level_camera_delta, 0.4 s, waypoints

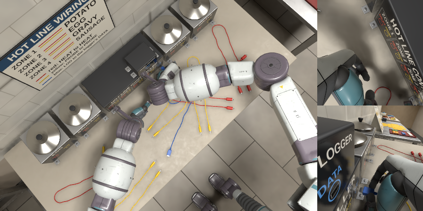R 12 1220 398, -22 91 34, 79 -4 61, 4, tips 25 40 133, 27 73 136, 9 56 77. L -73 1176 211, 55 45 71, 40 -88 25, 14, tips 24 -34 133, 26 -83 135, 8 -54 93. Base. Camera 1260, -2 98 17, 100 2 0

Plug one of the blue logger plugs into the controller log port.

R494500507500499501496t500509497i501491495m500500501 L500500500500500500499t500500500i499500500m500500500 B500500500
